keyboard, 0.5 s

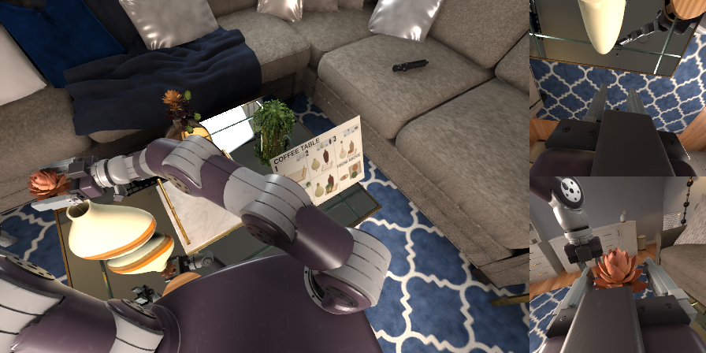R -527 530 304, -96 0 -29, -29 0 96, 92. L -619 614 178, 1 100 -1, 50 -1 -87, 38. Base. Camera 982, 0 85 53, 100 0 0

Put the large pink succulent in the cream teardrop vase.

R> d4 f69 s2 x3
